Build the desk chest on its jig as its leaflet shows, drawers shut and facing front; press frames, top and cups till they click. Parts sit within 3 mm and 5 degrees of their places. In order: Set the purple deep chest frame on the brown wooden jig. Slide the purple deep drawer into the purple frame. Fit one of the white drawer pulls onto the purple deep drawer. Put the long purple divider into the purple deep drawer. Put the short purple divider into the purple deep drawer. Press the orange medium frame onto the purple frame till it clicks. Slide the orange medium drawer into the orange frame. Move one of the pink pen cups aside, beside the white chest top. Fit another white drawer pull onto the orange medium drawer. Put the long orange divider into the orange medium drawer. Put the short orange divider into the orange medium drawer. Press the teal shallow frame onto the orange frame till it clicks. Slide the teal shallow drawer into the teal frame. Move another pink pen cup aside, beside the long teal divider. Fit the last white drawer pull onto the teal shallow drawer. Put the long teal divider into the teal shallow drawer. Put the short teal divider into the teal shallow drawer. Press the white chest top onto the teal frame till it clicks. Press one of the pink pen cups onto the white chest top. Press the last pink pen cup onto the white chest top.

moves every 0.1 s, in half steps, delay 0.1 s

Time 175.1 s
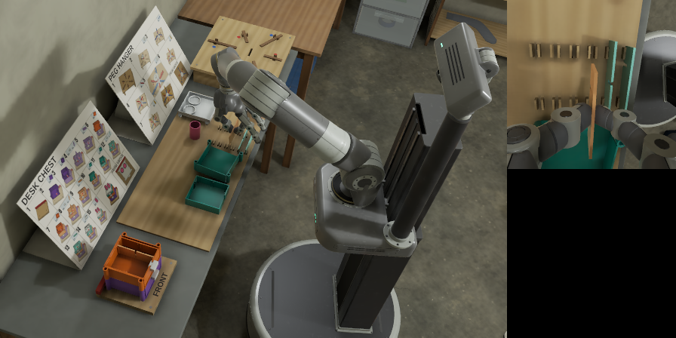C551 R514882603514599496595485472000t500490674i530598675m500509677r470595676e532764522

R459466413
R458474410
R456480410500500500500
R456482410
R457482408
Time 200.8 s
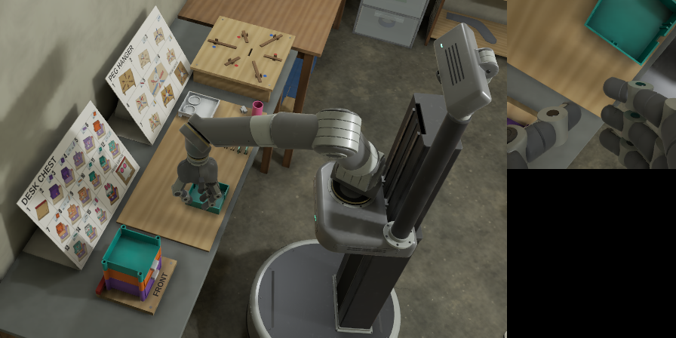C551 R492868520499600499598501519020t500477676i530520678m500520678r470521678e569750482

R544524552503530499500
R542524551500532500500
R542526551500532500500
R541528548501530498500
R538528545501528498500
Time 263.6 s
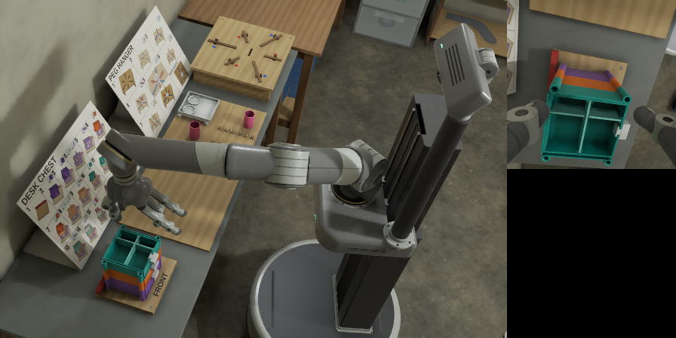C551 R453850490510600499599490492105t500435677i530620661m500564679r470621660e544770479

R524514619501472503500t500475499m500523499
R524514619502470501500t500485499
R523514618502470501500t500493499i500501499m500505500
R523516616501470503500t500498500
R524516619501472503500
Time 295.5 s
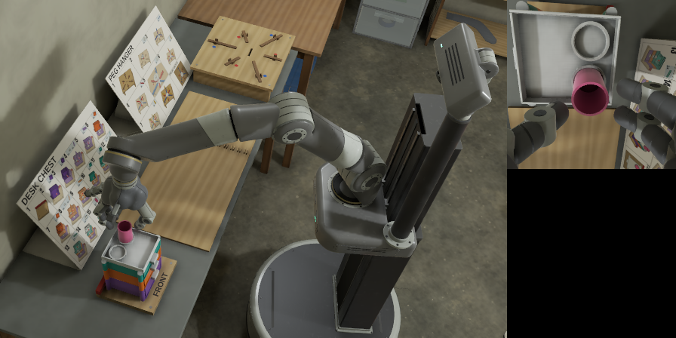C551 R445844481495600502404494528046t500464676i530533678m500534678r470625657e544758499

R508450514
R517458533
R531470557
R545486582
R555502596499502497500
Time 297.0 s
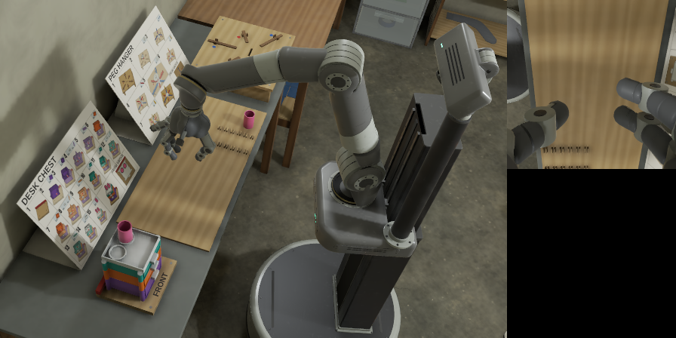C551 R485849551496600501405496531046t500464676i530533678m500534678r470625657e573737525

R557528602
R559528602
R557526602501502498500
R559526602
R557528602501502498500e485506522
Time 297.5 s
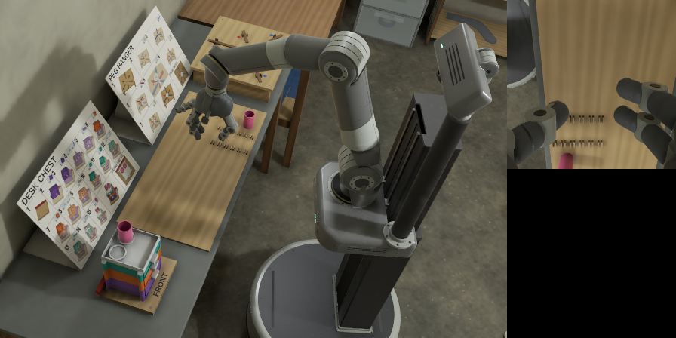C551 R501856579497600501405497532046t500464676i530533678m500534678r470625657e574737533

R557528602
R557528602
R558528604501502498500
R558526604
R557528602
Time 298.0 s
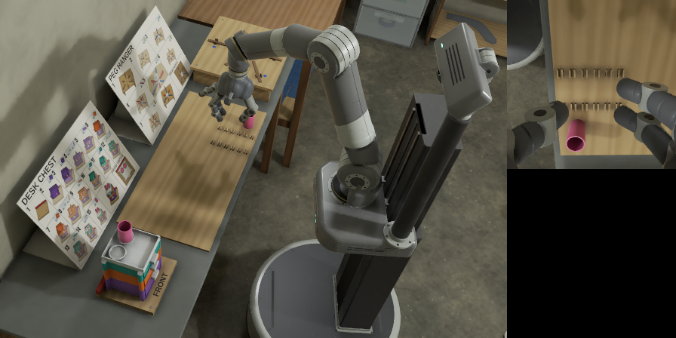C551 R517864608499600500406499533046t500464676i530533678m500534678r470625657e568740543

R558530600
R554534594501502498500
R545536582
R533538558
R519538529
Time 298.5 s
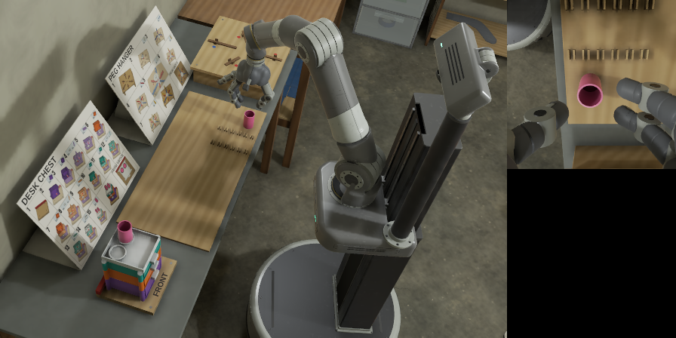C551 R531874632500600499406500533046t500464676i530533678m500534678r470625657e562747558

R506536511
R501536503
R500528500
hold
hold
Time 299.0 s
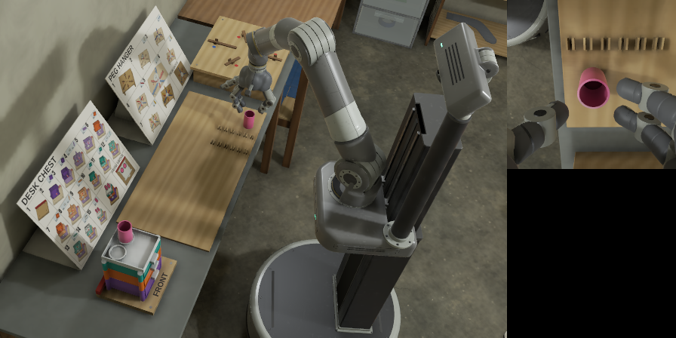C551 R531882633500600500406500534046t500464676i530533678m500534678r470625657e559751561

hold
hold
R500510500500496500500t500502500i500499500m500499500
R497520501500494500500t500507498i500495499m500495499r500496503
R497534501t500503499i500498500m500499500r500499500
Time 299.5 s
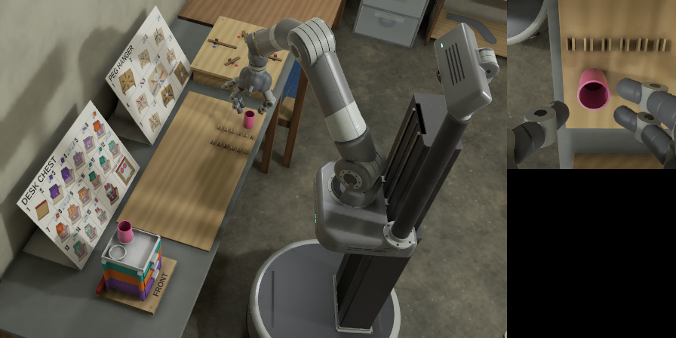C551 R531884633500600500405500531043t500466676i530532678m500532677r470624658e558751562

R498542499t500499500i500501500r500501499
R500536500i500502501
R500524500
R500512500
hold
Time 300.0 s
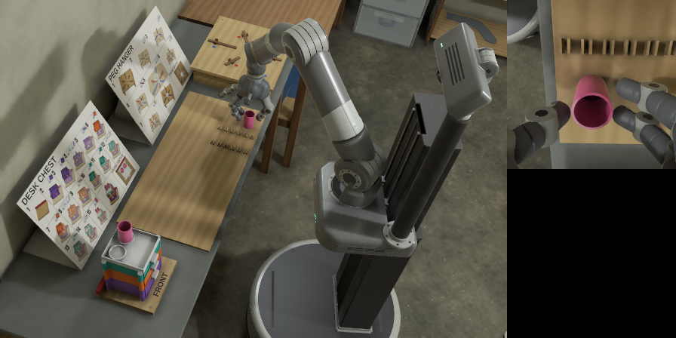C551 R531892633500600500405500531043t500466675i530533678m500532678r470625657e555755566

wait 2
Rt500504501i500495500m500496501
hold
Rt500505500i500495500m500496500
Rt500506500i500495500m500494500
Rt500506500i500495500m500494500
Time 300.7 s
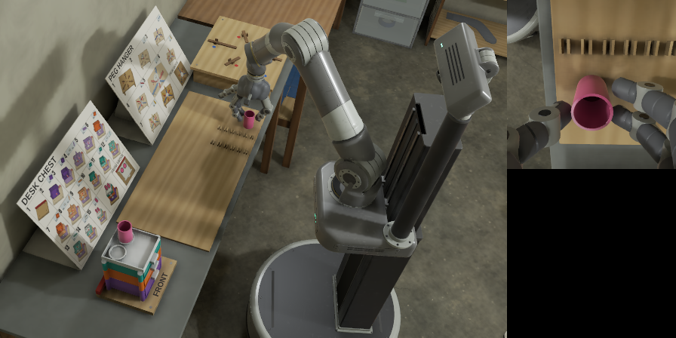C551 R531892633500600500405500531036t500470676i530528678m500528678r470625657e555755566

Rt500505500i500495500m500495500
Rt500506500i500495500m500494500
Rt500501500i500494500m500499500
Rt500507497i500495498m500494498r500499501
Rt500521492i500485494m500484494r500494505
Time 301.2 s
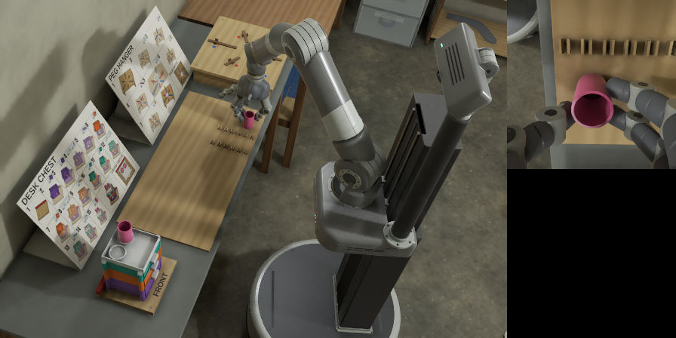C551 R531892633500600500405500531026t500474677i530522679m500523679r470625657e555755566

Rt500532485i500477490m500475490r500493506
Ri500477490r500492506
Rt500530486i500475490m500475490r500492506
Ri500475489r500492506
Rt500531485i500474489m500474489r500492505
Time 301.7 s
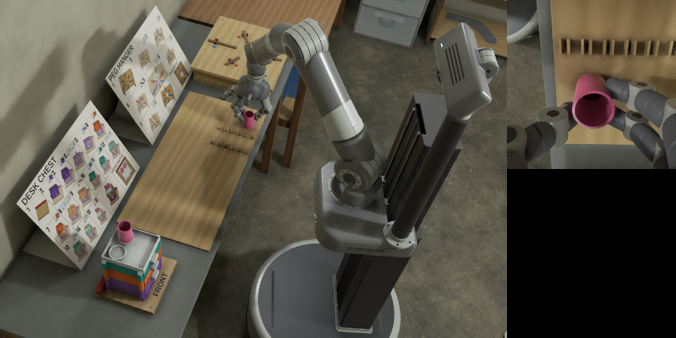C551 R531892633500600500405500531021t500477675i530521678m500522678r470614665e555755566

Rr500492505
Rt500532484i500473488m500473488r500492505
R500492500t500533484i500472488m500472488r500492505
R500480500t500533483r500492505
R498464493i500472487r500493503
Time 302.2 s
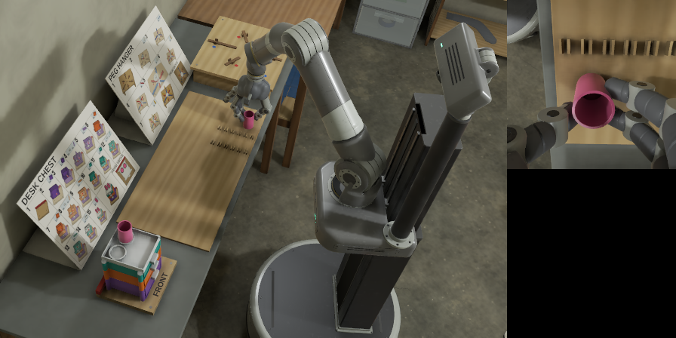C551 R531891633500600500405500531021t500478675i530521678m500522678r470602673e556754565

R492448482
R480438464
R469438443r500498501e514468441
R460446426498498499500
R454456415
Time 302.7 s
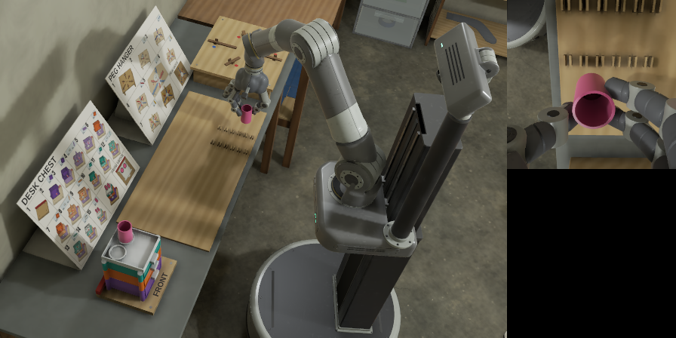C551 R526876623499600501405499531021t500478675i530521678m500522678r470596676e561745551

R452464413
R453470411
R451472410
R451474410
R451474412
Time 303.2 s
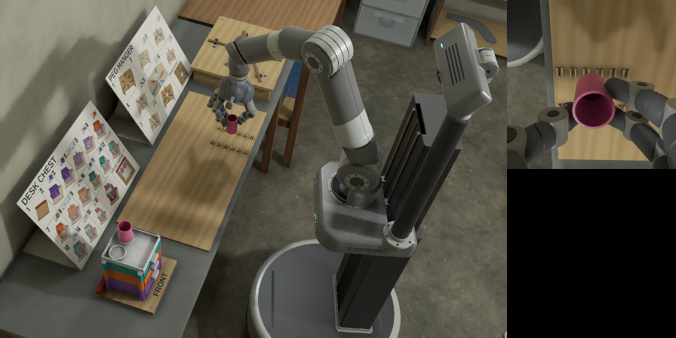C551 R512867599499600500405499530021t500478675i530521678m500522678r470595676e567739538

R451474410
R453474411
R452476413500498500500
R451474412
R451474410
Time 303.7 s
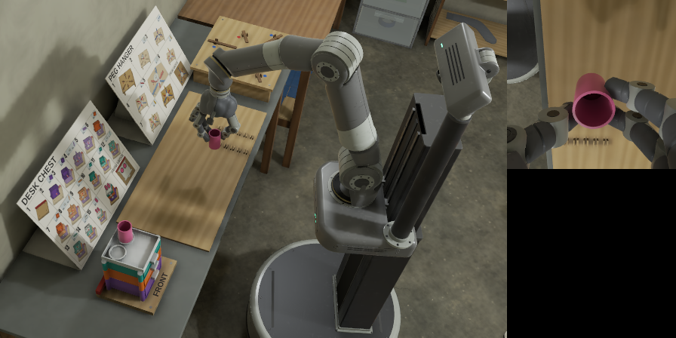C551 R499859574500600501405499530021t500478675i530521678m500522678r470595676e571737530

R453474411
R453474411
R451474410
R451476410498498499500
R451476410
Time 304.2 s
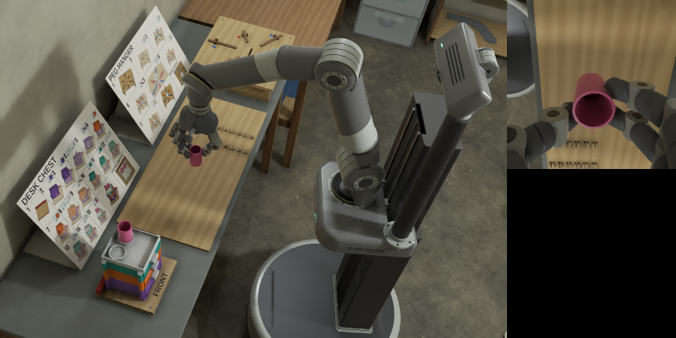C551 R485852548500600501404500529021t500478675i530521678m500522678r470595676e570738523

R451474412
R451474412
R453474411
R453474411
R452474413e471520463
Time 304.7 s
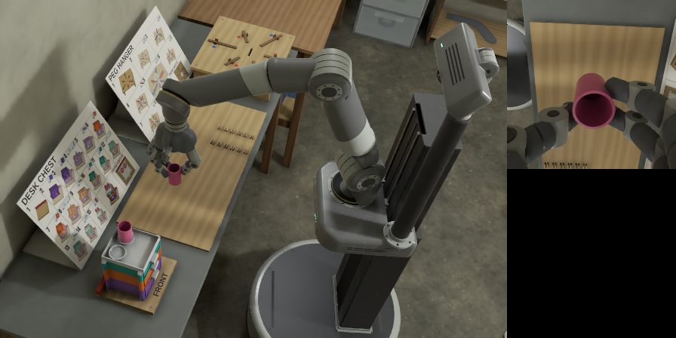C551 R472845523500600500404500529021t500478675i530521678m500522678r470595676e563741516

R451474412
R451474410
R451474410
R451476410500498500500
R451478412
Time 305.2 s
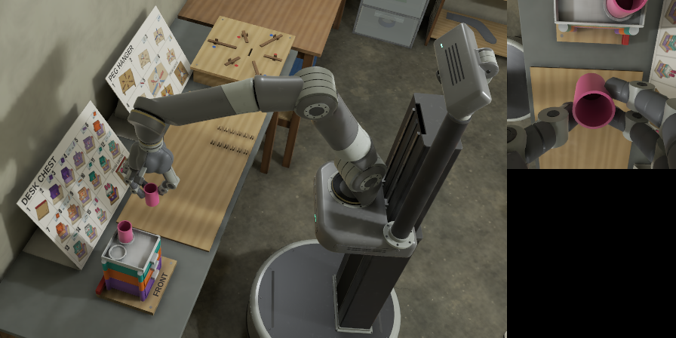C551 R458837498500600500404500529021t500478675i530521678m500522678r470595676e553749506

R451478410
R452482413
R452490413
R459504424
R469520443t500532484i500471487m500471487
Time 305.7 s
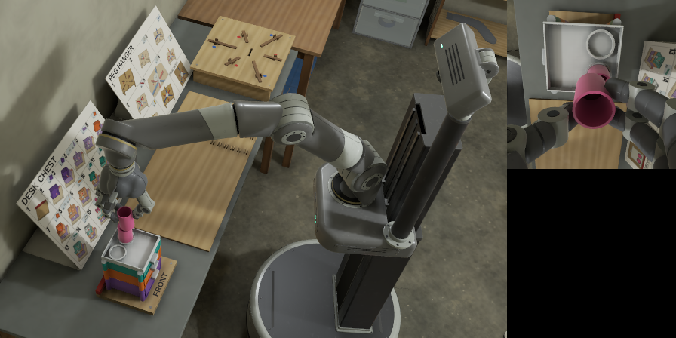C551 R445833474501600501404500528021t500478675i530521678m500522678r470595676e540764496

R480534469
R492550488
R498554499
R499546502
R500528500
